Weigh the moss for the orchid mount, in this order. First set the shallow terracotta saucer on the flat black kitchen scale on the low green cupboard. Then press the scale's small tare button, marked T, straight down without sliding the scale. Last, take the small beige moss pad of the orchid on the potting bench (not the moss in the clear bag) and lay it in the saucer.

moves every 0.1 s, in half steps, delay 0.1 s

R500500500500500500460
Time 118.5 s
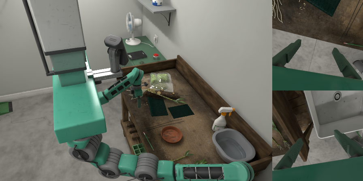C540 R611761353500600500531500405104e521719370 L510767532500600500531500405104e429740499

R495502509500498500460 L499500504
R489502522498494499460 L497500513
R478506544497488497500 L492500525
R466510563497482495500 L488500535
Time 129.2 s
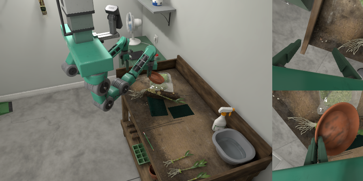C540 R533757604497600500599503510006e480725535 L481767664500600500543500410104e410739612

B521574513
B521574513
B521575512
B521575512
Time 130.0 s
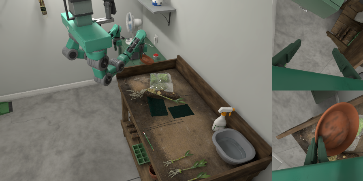C540 R516757677497600499598503517006e468725604 L459767732500600500550500413104e393739675

B520571512
B520569512
B520568512
B519567512
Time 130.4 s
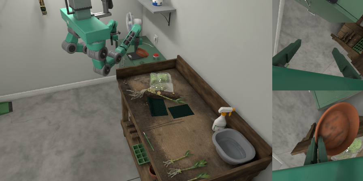C540 R506757711497600499598503521006e461725636 L447767764500600500553500415104e383739705

B517565511
B516563511
B516561510
B516558510
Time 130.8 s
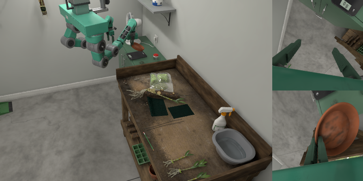C540 R495757741497600499597504524006e452725665 L434767793500600500556500417104e372739731

B515554509
B515551509
B514548508
B513546508
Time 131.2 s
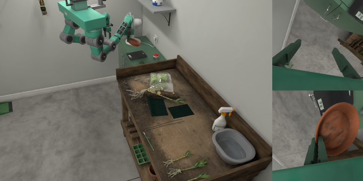C540 R486757765497600499596503527006e445725688 L424767815500600500558500419104e363739752

B512542507
B511539507
B510535506
B509531505
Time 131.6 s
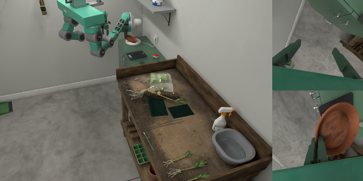C540 R478757784497600499596503529006e439725706 L415767833500600500560500420104e356739768

B508527505
B507523504
B505519503
B504515502
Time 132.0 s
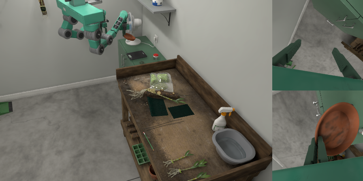C540 R474757795497600499595503530006e436725716 L410767843500600500561500420104e352739778

B503511502
B502507502
hold
hold
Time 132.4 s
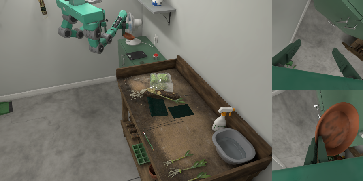C540 R472757799497600499595503530006e434725720 L408767847500600500561500421104e350739781

hold
hold
hold
R511506499
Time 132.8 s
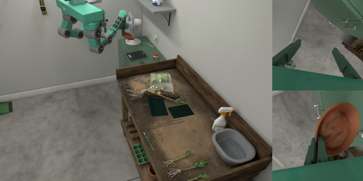C540 R472757799497600499595503530006e434725720 L408767846500600500561500421104e350739781

R523518498e508504499
R538534496e513504498
R548544497e517508499
R561560494e520518499
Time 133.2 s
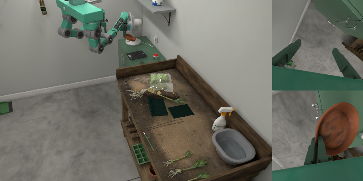C540 R478762798496600499595504530006e436726720 L408767846500600500561500421104e350739781

R569568494
R572570494
R569570494
R561568494
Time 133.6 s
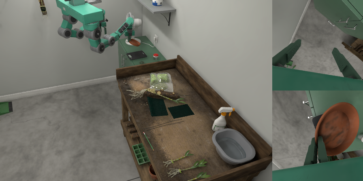C540 R492779797496600499595504531006e442732720 L408767846500600500561500421104e350740781

R552566495
R542562497
R535556499
R527544500
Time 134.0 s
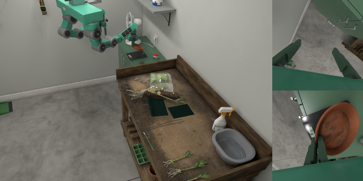C540 R501793796496600499595504530006e447735721 L408767846500600500561500421104e350740781

R517528499
R510512501
hold
hold
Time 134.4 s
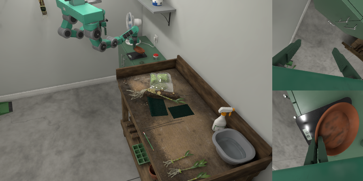C540 R503798795496600499595504530006e448736721 L408767846500600500561500421104e350740781

hold
hold
R502506501501500493500
R499520502503500487500
R494532500506500484500
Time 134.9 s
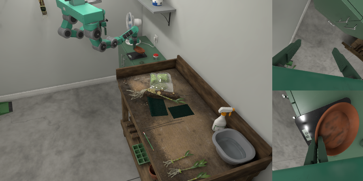C540 R503800796500600500595500530006e446738721 L408767846500600500561500421104e350740781

R496536499506500481500
R497534500508500475500
R497532500509500471500
R496532499509500471500
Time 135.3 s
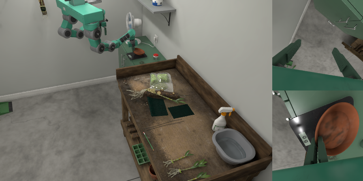C540 R502808795515599505594484530006e439747714 L408767846500600500561500421104e350739781

R498528499509500471500
R502522501508500473500
R502518501508500475500
R502512501507500480500
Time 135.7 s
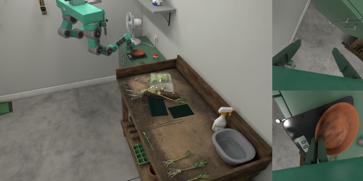C540 R501815795532594510590466528006e432754708 L408767846500600500561500421104e350739781

R502510501505500488513
R503504503
R503500503501500496500
hold
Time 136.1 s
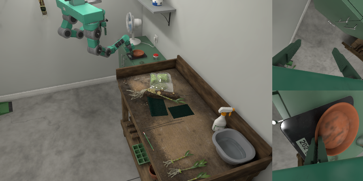C540 R502816795536593512588462528006e431755707 L408767846500600500561500421104e350740781

hold
hold
hold
hold
